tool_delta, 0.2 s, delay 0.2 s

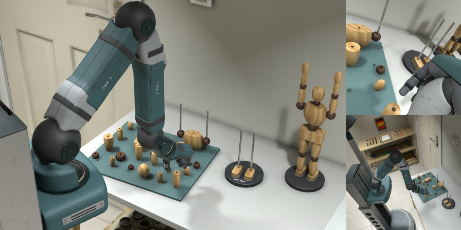R 17 1105 1426, -11 96 25, 92 0 40, 25, tips 15 19 124, 15 74 125, 7 44 75. Camera 1194, 0 54 84, 100 0 0

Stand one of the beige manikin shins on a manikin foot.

R495500520500500500493t500505500i500496500m500500500
